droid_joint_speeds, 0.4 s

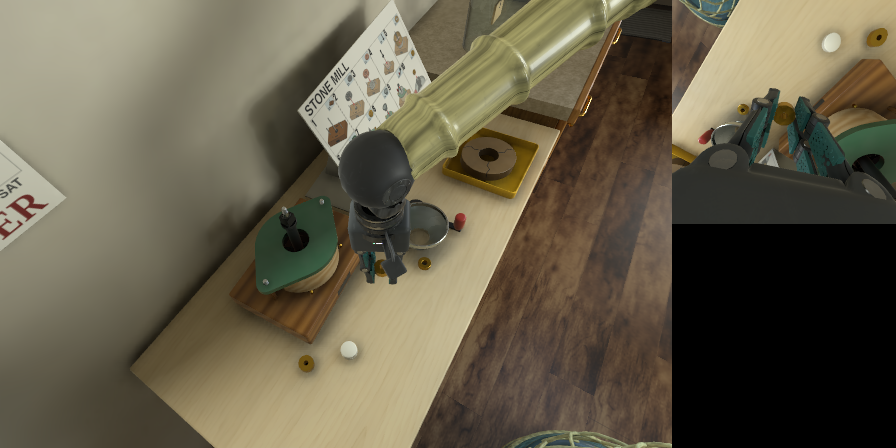R joints 125 30 58 108 -64 -71 -54, 683 -57 136, -1 -1 -100, 87 49 -1, 23. Torso joints 576. Camera 526 183 675, 41 -41 -82, -80 -58 -12

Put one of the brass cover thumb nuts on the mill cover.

[-0.26, -0.28, 0.34, -0.54, -0.01, -0.29, -1.79, 0.84, 0.000]
